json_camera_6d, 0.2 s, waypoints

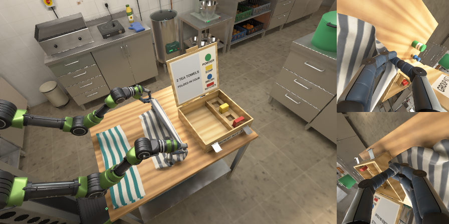R 77 195 859, 60 29 75, -78 42 46, 0, tips 0 -5 145, 12 6 147, -12 2 146. L -128 -94 1130, 59 28 75, 52 -85 -9, 0, tips 0 3 144, 12 0 145, -12 -7 148. Base. Camera 952, -11 -64 -76
{"right": {"position": [0.077, 0.195, 0.859], "rotation": [0.186, 0.861, -0.474, -0.782, 0.422, 0.459], "gripper": 0.000, "thumb": [0.000, -0.005, 0.145], "index": [0.012, 0.006, 0.147], "middle": [-0.012, 0.002, 0.146]}, "left": {"position": [-0.128, -0.094, 1.130], "rotation": [-0.613, -0.449, 0.650, 0.522, -0.848, -0.092], "gripper": 0.000, "thumb": [0.000, 0.003, 0.144], "index": [0.012, 0.000, 0.145], "middle": [-0.012, -0.007, 0.148]}, "base": [0.000, 0.000, 0.000]}

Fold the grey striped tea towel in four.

{"right": {"position": [0.080, 0.196, 0.862], "rotation": [0.193, 0.856, -0.480, -0.780, 0.430, 0.454], "gripper": 0.000, "thumb": [0.000, 0.013, 0.134], "index": [0.012, -0.012, 0.138], "middle": [-0.012, -0.012, 0.138]}, "left": {"position": [-0.125, -0.094, 1.134], "rotation": [-0.613, -0.447, 0.651, 0.521, -0.849, -0.092], "gripper": 0.001, "thumb": [0.000, -0.015, 0.133], "index": [0.012, 0.013, 0.138], "middle": [-0.012, 0.012, 0.139]}, "base": [0.000, 0.000, 0.000]}
